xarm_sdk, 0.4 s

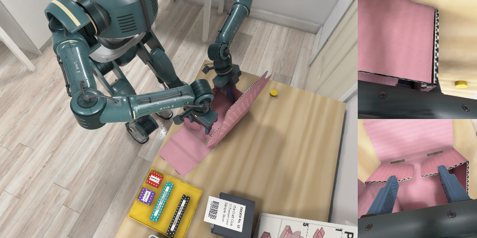R 496 -110 82, 2 1 -100, -100 3 -2, 62. L 496 106 24, 50 -1 -86, 3 100 0, 9. Base. Camera 723 -426 865, -34 32 -88, 74 67 -4
right.set_servo_cartesian([495.7, -109.6, 82.2, -179.1, 0.7, -91.5])
right.set_gripper_position(478)
left.set_servo_cartesian([496.5, 106.3, 24.4, 179.9, 30.1, 178.4])
left.set_gripper_position(71)
base.move(0.0, 0.0, 0.0)

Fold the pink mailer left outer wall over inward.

right.set_servo_cartesian([496.4, -118.1, 85.3, -179.5, 0.3, -91.5])
right.set_gripper_position(482)
left.set_servo_cartesian([496.7, 111.4, 16.3, 179.8, 29.4, 177.9])
left.set_gripper_position(57)
base.move(0.1, 0.1, 0.0)
